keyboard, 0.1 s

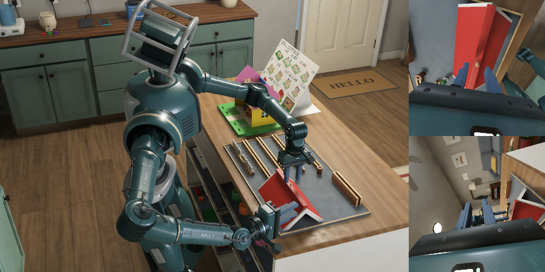R 244 938 1048, 84 1 55, -1 100 0, 24. L 304 1073 1374, 0 100 -1, -96 0 -29, 36. Base. Camera 1213, -1 54 84, 100 2 0

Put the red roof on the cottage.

L> a1 f3
